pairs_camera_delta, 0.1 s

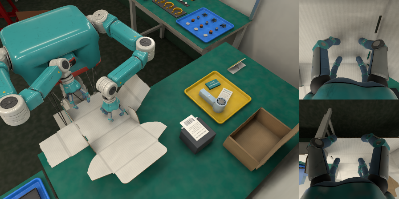R -361 12 1117, 28 80 53, 95 -14 -29, 78, tips 0 -46 123, 46 0 123, 0 46 123, -46 0 123. L -183 71 1084, 0 59 81, 11 -80 59, 61, tips 0 38 123, 36 0 123, 0 -36 123, -36 0 123. Base. Camera 941, 0 -59 -81

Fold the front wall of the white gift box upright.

R: position x=+5 y=+19 z=+21 rotation rx=-3.4 ry=+2.0 rz=-1.4 grip=+1 index index_x=+0 index_y=+0 index_z=+0 middle middle_x=+0 middle_y=+0 middle_z=+0 ring ring_x=+0 ring_y=+0 ring_z=+0 | L: position x=+0 y=+7 z=+8 rotation rx=+0.0 ry=+0.1 rz=+0.0 grip=+2 thumb thumb_x=+0 thumb_y=+0 thumb_z=+0 index index_x=+2 index_y=+0 index_z=+0 middle middle_x=+0 middle_y=-2 middle_z=+0 ring ring_x=-2 ring_y=+0 ring_z=+0 | base forward=+0 left=+0 turn_left=+0.0
